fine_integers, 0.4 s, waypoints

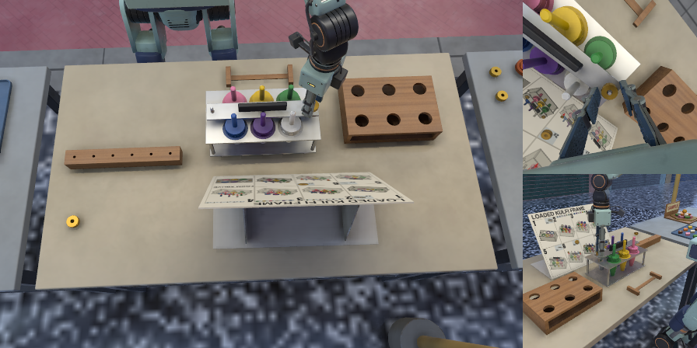R 394 362 148, -1 0 -100, -82 57 1, 40. Base. Camera 866 207 1022, -32 2 -95, 5 100 1
39413,36170,14812,14617,-27745,-59,4012,0,0,0

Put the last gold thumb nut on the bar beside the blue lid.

39426,36160,15968,14586,-27761,-65,4007,-3,8,0
